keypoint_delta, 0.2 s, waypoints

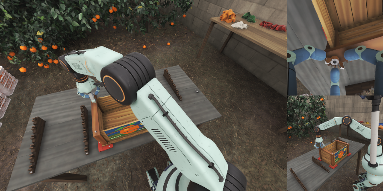R -302 536 406, 0 100 0, -50 0 -87, 38, tips 0 -27 132, 23 13 132, -23 13 133. Base. Head -18 52. Camera 721, 0 79 62, 100 0 0

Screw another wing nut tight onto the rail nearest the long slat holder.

R500500500472500512528500488t500500500i500500500m500500500 B500500500 E500500
